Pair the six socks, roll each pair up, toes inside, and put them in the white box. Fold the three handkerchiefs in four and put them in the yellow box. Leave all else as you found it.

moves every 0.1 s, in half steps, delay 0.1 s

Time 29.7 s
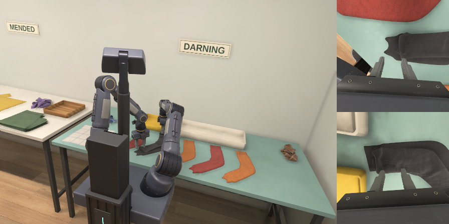C523 R501704615500600500494500400039e518627539 L464704554500600500585500552042e419588527

B500563500
B500565500
B500560500
B500553499
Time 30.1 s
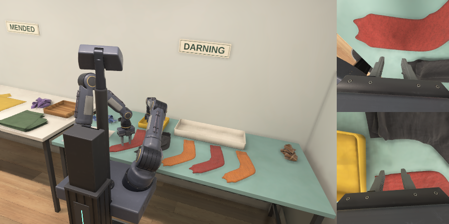C523 R475704622500600500494500400039e493627546 L438704562501600500585500552042e394588534

B500546499
B500534500
B500519500
hold
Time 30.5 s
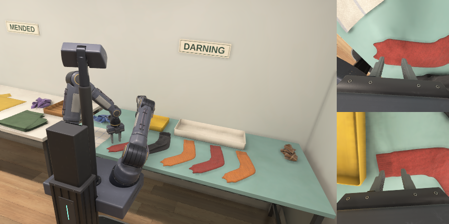C523 R459704628501600500494500400039e475627552 L422704567501600500585499552042e376588540

hold
hold
hold
hold
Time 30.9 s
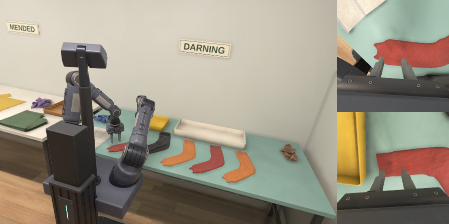C523 R460704627500600500494500400039e474627552 L422704567501600500585500552042e375588541

hold
hold
R499510497 L499512497
R499524497 L499524497
R502532497 L499530497
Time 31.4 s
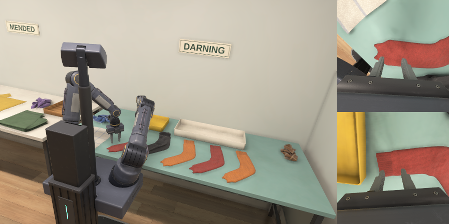C523 R459705627500600500494500400039e474627552 L422705567501600500585500552042e375589541

R502530497 L499530497
R501528496 L499530497
R499530497 L499530497502500501500
R501530498 L499530497
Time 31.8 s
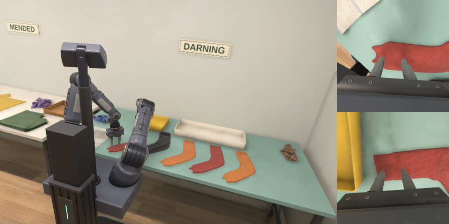C523 R459711627500600500494500400039e474629554 L422711567501600500585500552042e380590544

R501526498 L501526498
R499514497 L501516498
R499504497
L499500497500502500497
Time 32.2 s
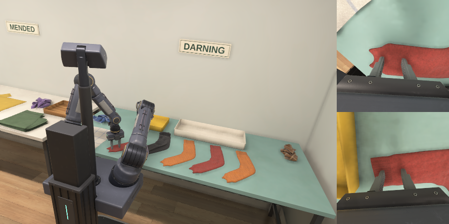C523 R460717627500600500494500400039e474631555 L422717567500600500585500552042e384592547

hold
L499498497500500500500
L501498498500500500496
hold
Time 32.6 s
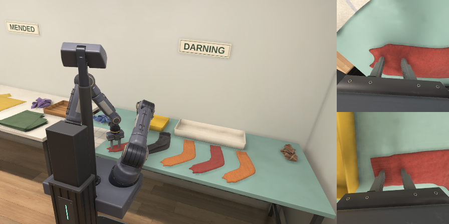C523 R460717627500600500494500400039e474631555 L422717567500600500586500552039e384592547

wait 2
R499500497 L498500499
R499502497 L498502499
R501504498 L499502497500500500503
R501506498 L499504497
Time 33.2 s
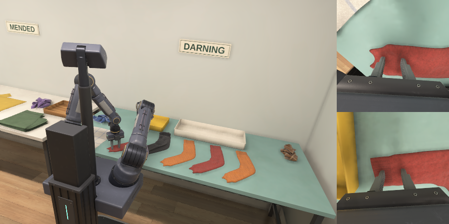C523 R460717627500600500494500400039e474631555 L422717567500600500586500551038e384593547

R499506497
hold
hold
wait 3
R499506497500500500497 L501502498500498500497
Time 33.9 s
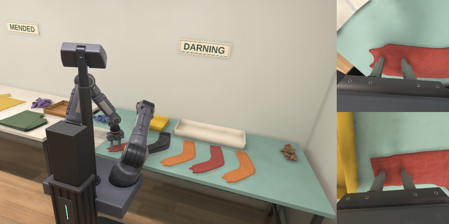C523 R460717627500600500494500400039e474632555 L422717567500600500586500551040e385593547

R501504496 L503502499
R500504493 L504504501500500500500
R499504490500500500496 L503502502500502500508
R499504490500500500497 L505502503
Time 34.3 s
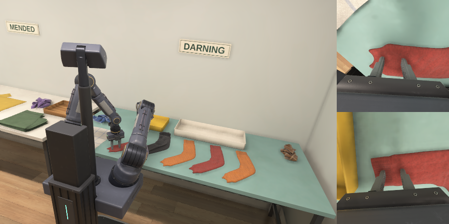C523 R460717627500600500494500400035e474631554 L423717567500600500586500552038e385593547

L504502501500500500497
R500504493500500500497 L506502502
R499504490
R499504490500500500497 L504502501
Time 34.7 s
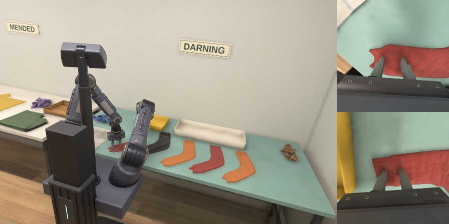C523 R459717626500600501494501400030e474630554 L424717568500600500586500552038e385593547

L504504501500500500497
R500504493500500500497 L506502502
R501504491 L504502501500500500497
R499504490498500499497 L503504502
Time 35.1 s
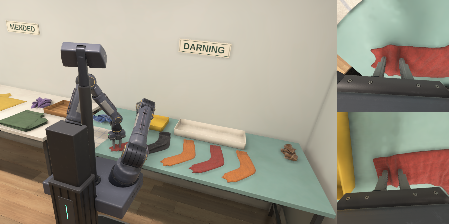C523 R459717625500600501494501400024e475629553 L424717568500600500586500552029e386593548

L503502502500500500497
R500504493500500500497 L505502503
R501504491 L504504501500500500497
R499504490500500500497 L504504501
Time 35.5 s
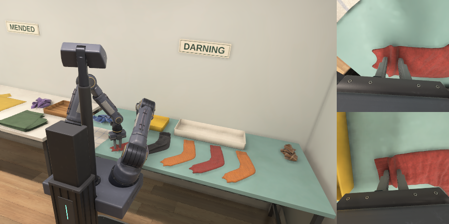C523 R459717624500600501494501400018e475628553 L425717569500600500586500552023e386594548

R499504490 L504502501502500501497
R498504492500500500497 L504502501
R500504493 L503504502500500500497
R500504493499500502497 L503502502
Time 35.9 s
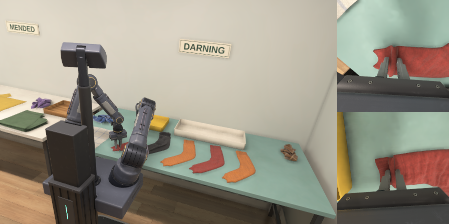C523 R459717622500600501494501400012e475627552 L426717569500600500586500552017e387594548

L502502501500500500497
R501504496498500499497
L501502498501500498497
hold
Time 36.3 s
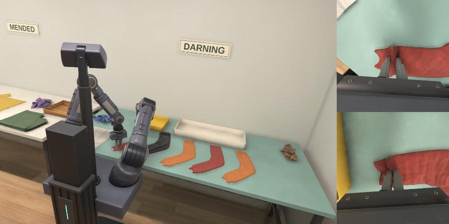C523 R459717622500600500494500400004e476626552 L427717570500600500586500552011e387594549

L498502499500500500497
hold
L498504499500500500497
hold
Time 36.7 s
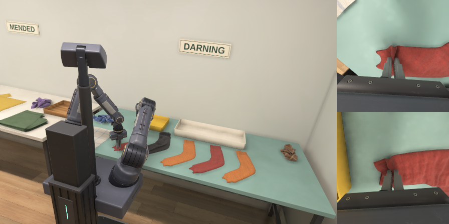C523 R459717622500600500494500400004e475627552 L427717570500600500586500551003e387594549

hold
R499504497500500500497 L498502499
hold
L498502499500500500506
R499502497500500500506
R501502498500500500506
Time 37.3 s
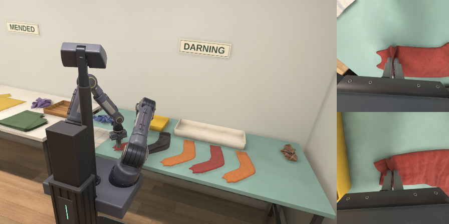C523 R459717622500600500494500400003e475626552 L427717570500600500586500551003e387594549

hold
hold
hold
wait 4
R509480494 L508480495
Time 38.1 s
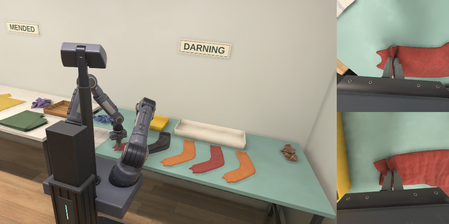C523 R459717622500600500494500400004e475626552 L427717570501600500586499551004e387594549

R520456492 L519456493
R524440492 L525442490
R523440491 L524440489
R523440491 L523440491
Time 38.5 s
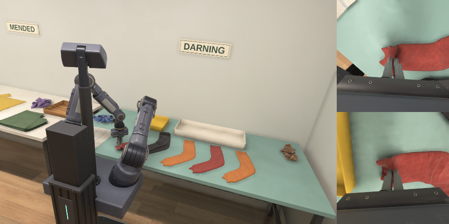C523 R463710621500600500494500400004e477622549 L430710569500600500586500551004e384592545

R523440491 L524440492
R523440491 L524442492
R523442491 L523444491
R523440491 L523442491
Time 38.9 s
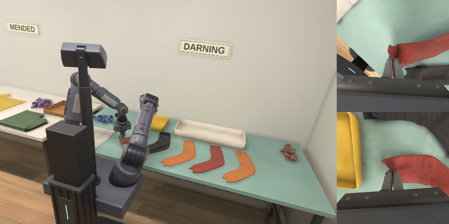C523 R467698619500600500494500400004e480617545 L435698567500600500586500551004e381589540

R523442491 L523442491
R522440493 L523442491
R520444492 L520446492
R512466493 L512466493
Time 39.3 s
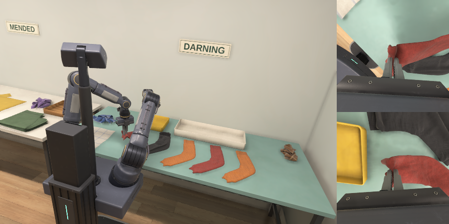C523 R472686618500600500493500400004e482612541 L440686566500600500586500551004e378587536

hold
R498498499 L500498500
hold
hold
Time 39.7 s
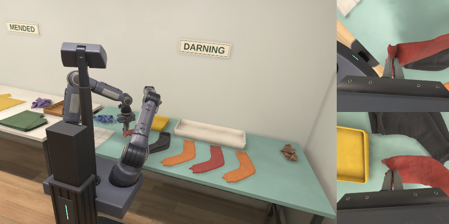C523 R474681617500600500494500400004e482611540 L441681565500600500586500551004e378587535

R499500497
B500499500
B500495500
B500488500
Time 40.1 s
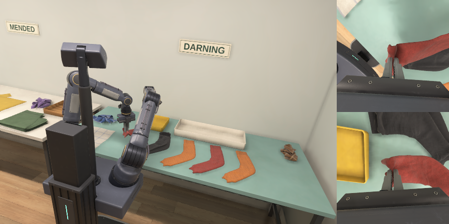C523 R474681617500600500494500400004e482611540 L441681565500600500586500551004e378587535

B500480500
B500473501
B500466501
B500458501
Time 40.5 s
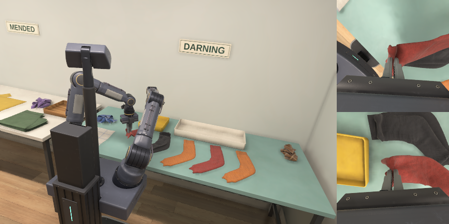C523 R481682615500600500494500400004e489611538 L448681563501600500586500552004e385587533

B500452500
B500447500
B500442501
B500437501
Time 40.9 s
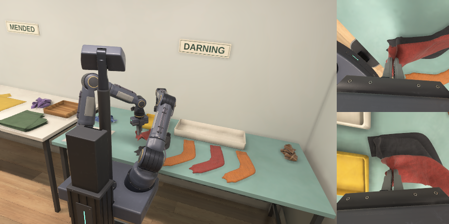C523 R499682610500600500494500400004e507611532 L466681557501600500586500552004e403587527

B500433501
B500430500
B500427501
B500426501
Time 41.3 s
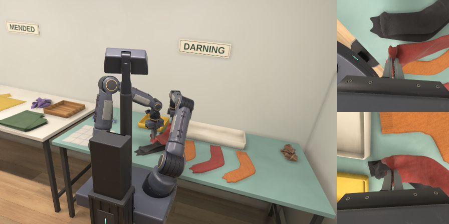C523 R525681602500600500494500400004e534611524 L493681549501600500586500552004e430587519

B500425501
B500425501
B500425501
B500429501
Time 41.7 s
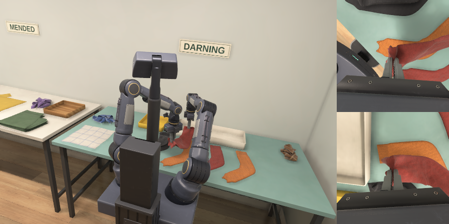C523 R554682593500600500494500400004e563611515 L522681540500600500585500552004e459587510

B500430500
B500435500
B500437501
B500441501
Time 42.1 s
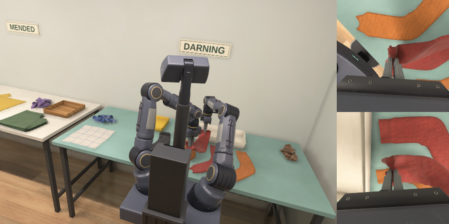C523 R582682584500600500494500400004e591611507 L550681532500600500585500552004e487587501

B500447501
B500454500
B500460500
B500467500
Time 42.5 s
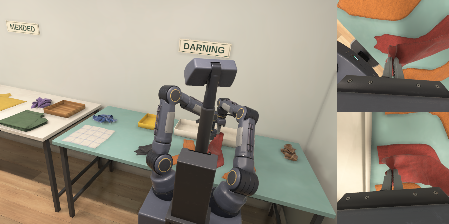C523 R604682578500600500495500400004e613611501 L572681525500600500585500552004e508587495

B500474501
B500481501
B500490500
hold
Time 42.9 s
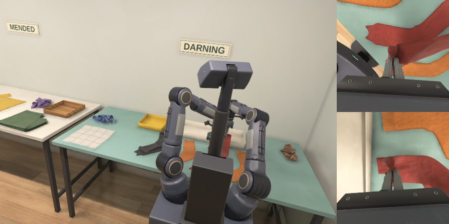C523 R615682574500600500495500400004e624611497 L583681522500600500585500553004e519587491

hold
hold
hold
hold
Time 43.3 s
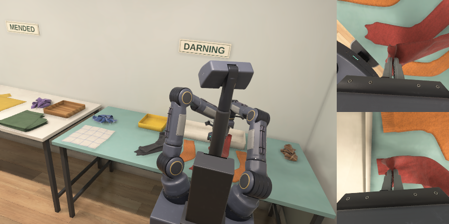C523 R615682574500600500495500400004e624611497 L583681522500600500585500553004e520587491

R499514497500502500500 L496516499500502500500
R498530496500504500500 L492532502
R496540495500504500500 L489540502500504500500
R495538497500504500500 L489538502
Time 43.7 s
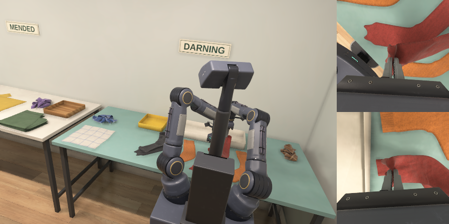C523 R615685574500600500493500400004e624612497 L582685522500600500586500552004e521587492

R495538497500504500500 L484538502500504500500
R495536497500504500500 L483536503500504500500
R491534499 L481534504
R487534501500502500500 L478534505502502501500
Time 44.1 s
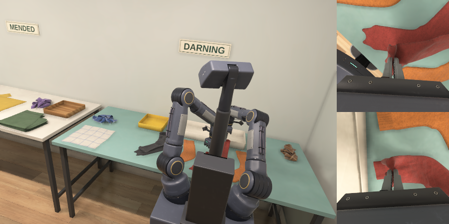C523 R614693574500600500491500400004e624613499 L580693523500600500587500549004e523588494

R481532504 L475532505
R477530506 L473530504
R475528510 L473528504
R473528511 L473528504
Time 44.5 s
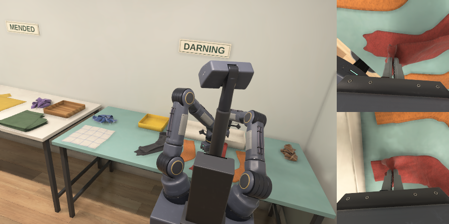C523 R610700575500600500490500401004e622616502 L575700524500600500588500548004e523589496

R475530510 L475532502
R480530508 L477532502
R487534506 L483536501
R491538499 L492536502
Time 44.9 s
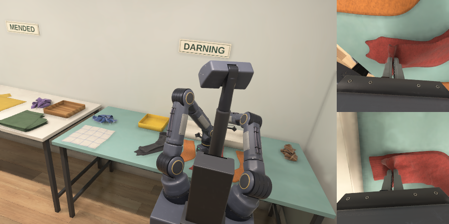C523 R605707577500600500490500401004e619620505 L570707525500600500587500548004e524590499

R493540496 L496540502
R494538491 L499538504
R496522495 L501522503
R498506496
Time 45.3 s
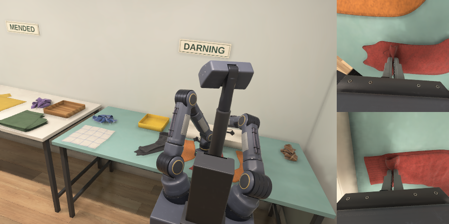C523 R604715577500600500490500401004e618624507 L569715526500600500588500548004e528593503

hold
hold
L501500498
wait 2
R501500498 L499500497
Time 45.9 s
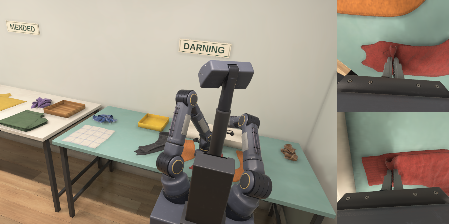C523 R604716577500600500490500401004e618624507 L569716526500600500587500548004e529593503

R501502498
R499504497 L498502499
hold
R499502497
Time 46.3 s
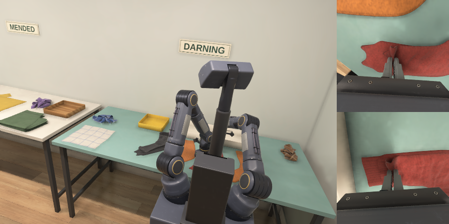C523 R604716577500600500490500401004e618624507 L569716526500600500588500548004e529594503

L501500498
L501502498
R499502497
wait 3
R501502503500500500539 L495500497500500500540
R501502510 L487500491500500500540
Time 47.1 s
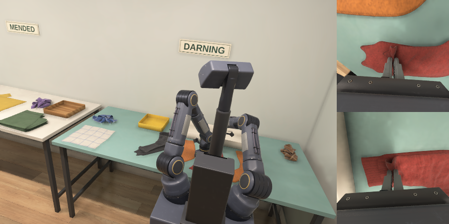C523 R604717577500600500490500401004e618624507 L569716526500600500587500548003e529594504

R502502518 L478500486500500500540
R502502523 L474500485500500500540
R501500520 L475500486500500500540
R501500510 L487500491500500500532
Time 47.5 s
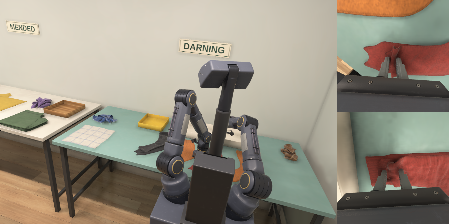C523 R604717580500600500490500401036e617627509 L565716524500600500587500548023e527593502

hold
hold
hold
hold
R501472498500500500497 L499474497500500500496
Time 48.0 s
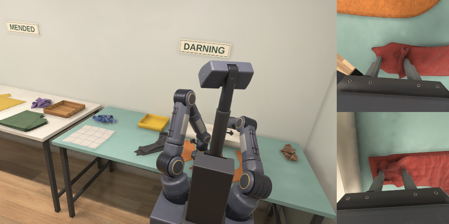C523 R604717582500600500490500401042e617629510 L563716523500600500587500548055e526592502

R501446498 L501448498
R508436495 L510438495
R520446492 L521446490
R540458486 L540460483500500500496
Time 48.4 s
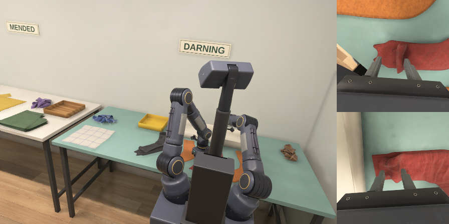C523 R605709581500600500490500401039e617625508 L564708523500600500587500548051e521589498

R551474481 L552474479
R557486478 L560486475499500502496
R559490479 L562490474
R562496478 L562496474500498500497
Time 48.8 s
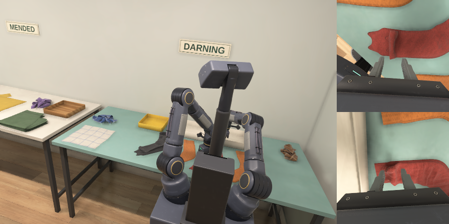C523 R614702578500600500490500401039e623620504 L574702520500600500587500548043e524588495

R560500477501498498500 L560500475
R562502478 L561504473500498500500
R559502479500496500500 L561506476500496500500
R559506479 L561508476
